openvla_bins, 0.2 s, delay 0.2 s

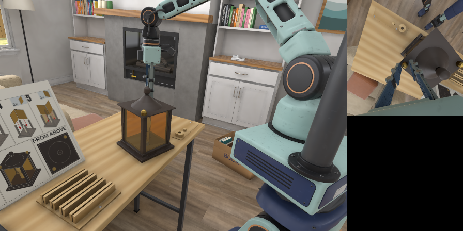R -99 -98 892, -7 91 40, 25 40 -88, 28. Base. Camera 1277, 8 -92 -39

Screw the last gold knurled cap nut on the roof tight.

128 128 128 134 56 97 53 128 128 128
